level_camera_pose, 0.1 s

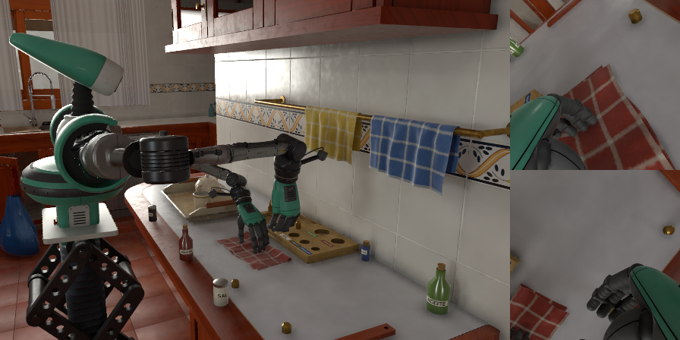R 62 393 1100, -34 65 69, 28 76 -58, 33, tips 15 22 125, 21 71 125, 4 71 125, -12 72 122, -28 74 110. L -25 573 1325, 0 100 -2, -53 2 85, 81, tips 15 0 124, 21 -96 125, 4 -96 125, -13 -96 121, -27 -97 106. Base. Camera 591, 0 23 97, 100 1 0
R516598525466565569528576442033t500500500i500500500m500500500r500500500l500500500 L494643581500600498447502585081t500500500i500500500m500500500r500500500l500500500 B500500500

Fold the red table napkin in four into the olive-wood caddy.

Ri500501500m500499500 L494642581500600499447501585089t500504501i500498500m500497500r500497500l500498498
